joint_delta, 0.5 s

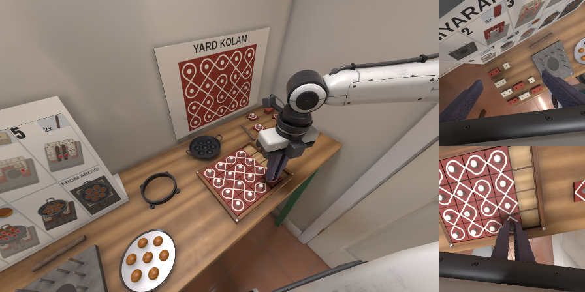R joints 114 58 -118 122 97 -77 59, 380 -250 46, 0 0 -100, 3 -100 0, 10. L joints 31 117 -8 117 123 -100 21, 276 430 238, 0 0 -100, 0 -100 0, 128. Torso joints 328. Base. Head -16 45. Camera 148 -22 450, 68 -19 -71, -27 -96 0

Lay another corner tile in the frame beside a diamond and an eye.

R480498493500479517505490 B500500500
